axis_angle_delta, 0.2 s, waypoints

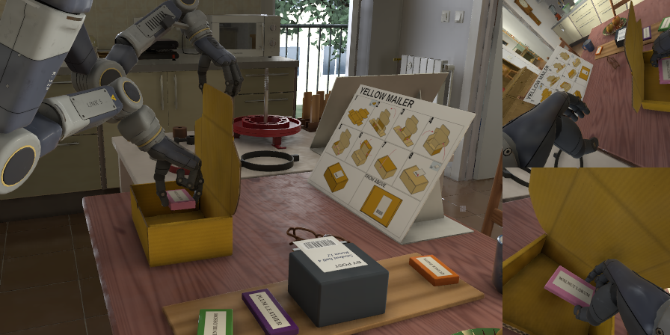R 315 27 842, 0 -1 -100, 97 -23 0, 30, tips 15 15 124, 15 75 125, 6 45 63, -10 42 56, -22 42 51. L 522 260 1005, -2 3 -100, -50 86 3, 47, tips 15 -16 124, 21 -78 125, 4 -78 125, -13 -78 122, -28 -80 110. Base. Camera -99 -899 1219, 51 81 -30, 85 -53 1

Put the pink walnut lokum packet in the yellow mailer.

right position: 0.1 0.1 -4.8; rotation: 0.22 -0.17 -0.96 1.9; gripper: 1.4; thumb: 0.1 1.2 -0.2; index: 0.1 -1.2 -0.2; middle: 0.0 0.0 0.0; ring: 0.0 0.1 0.0; little: 0.1 0.0 0.0
left position: 0.0 -0.1 0.0; rotation: 0.39 -0.92 0.02 0.2; thumb: 0.0 0.0 0.0; index: 0.0 0.0 0.0; middle: 0.0 0.0 0.0; ring: 0.0 0.0 0.0; little: 0.0 0.0 0.0
base: 0.1 0.0 0.0
